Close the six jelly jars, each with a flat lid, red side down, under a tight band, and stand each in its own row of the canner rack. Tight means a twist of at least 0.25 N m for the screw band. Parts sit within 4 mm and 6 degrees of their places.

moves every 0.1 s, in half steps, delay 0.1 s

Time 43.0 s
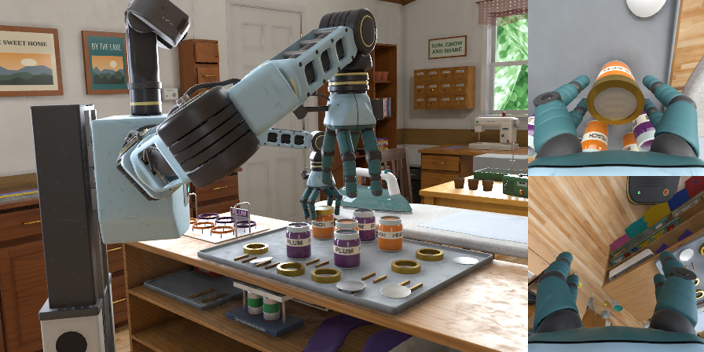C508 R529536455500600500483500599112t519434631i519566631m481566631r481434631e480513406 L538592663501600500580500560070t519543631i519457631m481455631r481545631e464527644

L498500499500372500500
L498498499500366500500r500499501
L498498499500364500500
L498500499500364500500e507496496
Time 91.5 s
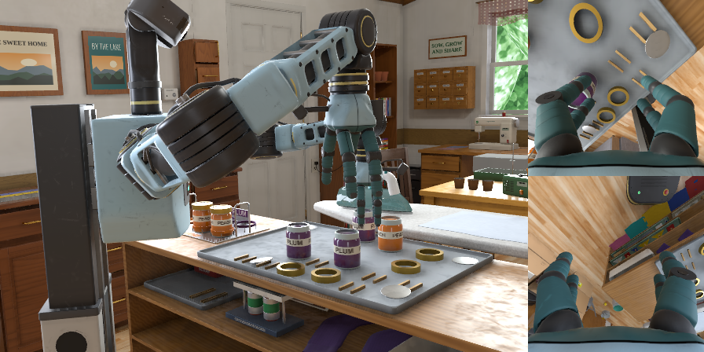C508 R529536455500600500483500599112t519434631i519566631m481566631r481434631e480513405 L556575564500600500485500401064t519541631i519460631m481460631r481540631e495531610

L497500505
hold
hold
hold
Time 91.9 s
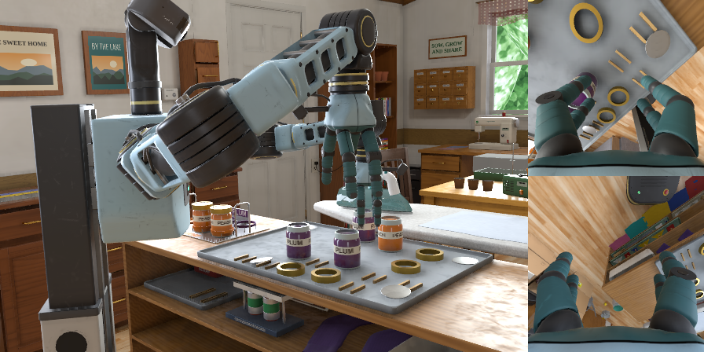C508 R529536455500600500483500599112t519434631i519566631m481566631r481434631e480513405 L556575565500600500485500401064t519541631i519460631m481460631r481540631e495531610

B500500498
B502498488
B504494471
B507491455
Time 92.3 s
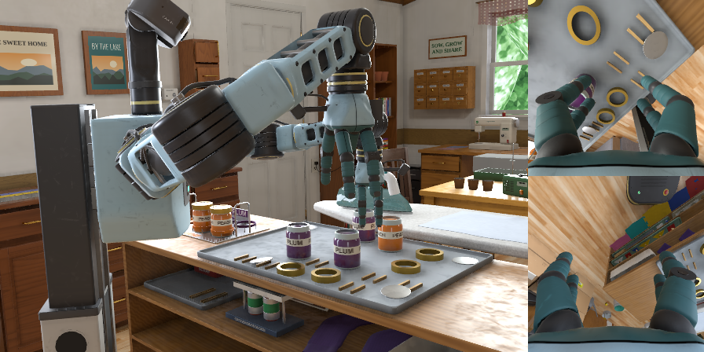C508 R528536453500600500486500599112t519434631i519566631m481566631r481434631e479513405 L557575562500600500483500401064t519541631i519460631m481460631r481540631e496531609

B508489448
B508490452
B505493466
B502497484
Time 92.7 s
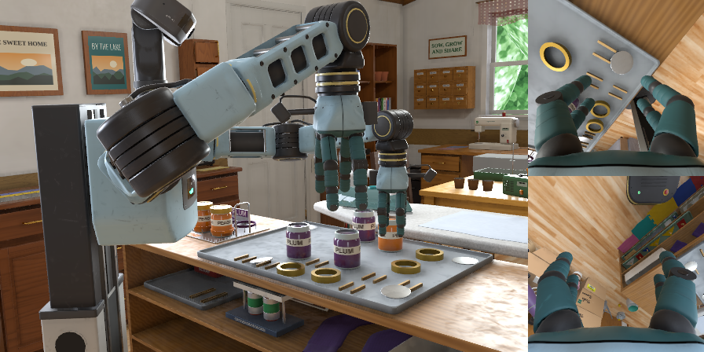C508 R522536435500600501499499600112t519434631i519566631m481566631r481434631e467513395 L566575539500600500470500405064t519541631i519460631m481460631r481540631e510531595

hold
hold
hold
hold
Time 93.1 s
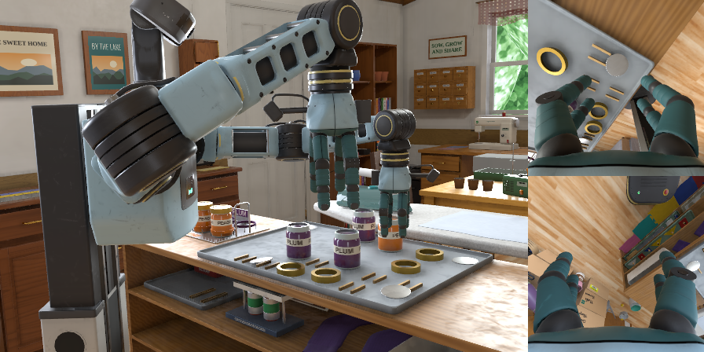C508 R520535434500600500500500600112t519434631i519566631m481566631r481434631e464513393 L565575538500600500469500405064t519541631i519460631m481460631r481540631e513531592

hold
hold
hold
hold
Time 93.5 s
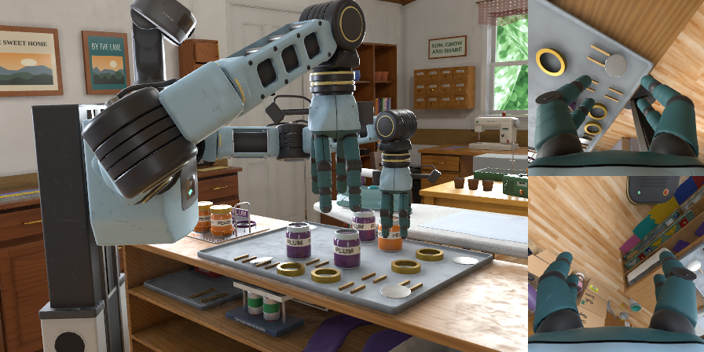C508 R520536433500600500501500600112t519434631i519566631m481566631r481434631e464513393 L566575537500600500469500405064t519541631i519460631m481460631r481540631e513531592

hold
hold
L498510500500526500500t500497500i500502500m500502500r500497500
L498522500500556500500t500495500i500505500m500505500r500495500
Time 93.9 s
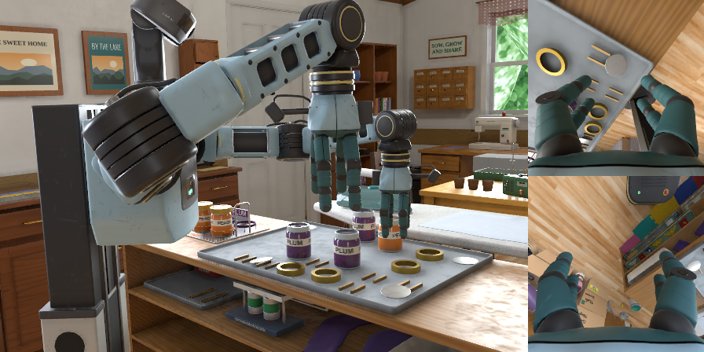C508 R520536434500600500501500600112t519434631i519566631m481566631r481434631e464513393 L566575537500600500468500405064t519541631i519460631m481460631r481540631e513531592

L497538503500590500500t500495500r500495500
L499546502500612500500t500495500i500505500m500505500r500495500
L499552502500626500500t500495500i500505500m500505500r500495500
L498554500500632500500t500495500i500505500m500505500r500495500e498512500
